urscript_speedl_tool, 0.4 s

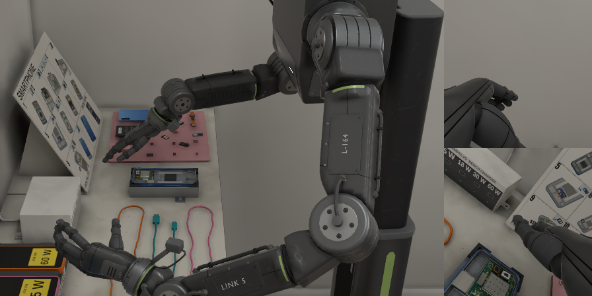R -178 915 1578, 1 100 -9, -100 0 -3, 26, tips 54 81 66, 21 118 83, 3 121 93, -16 110 92, -34 90 82. L -204 722 1039, -43 -17 89, 86 23 46, 81, tips 13 10 103, 18 -89 104, 3 -89 105, -11 -90 102, -24 -88 86. Base. Camera 971, 1 48 88, 100 -3 0

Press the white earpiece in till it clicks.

speedl(in_tool([0.000, 0.000, 0.000, 0.00, 0.00, 0.00]), a=5) # right
rq_move(255) # right
set_thumb([-0.020, -0.065, 0.030]) # right
set_index([-0.020, -0.146, 0.063]) # right
set_middle([0.001, -0.177, 0.000]) # right
set_ring([0.010, -0.138, 0.020]) # right
set_little([0.015, -0.085, 0.022]) # right
speedl(in_tool([0.000, 0.000, 0.000, 0.00, 0.00, 0.00]), a=5) # left
rq_move(0) # left
set_thumb([0.000, 0.000, 0.000]) # left
set_index([0.000, 0.000, 0.000]) # left
set_middle([0.000, 0.000, 0.000]) # left
set_ring([0.000, 0.000, 0.000]) # left
set_little([0.000, 0.000, 0.000]) # left
set_base([0.000, 0.000, 0.000])
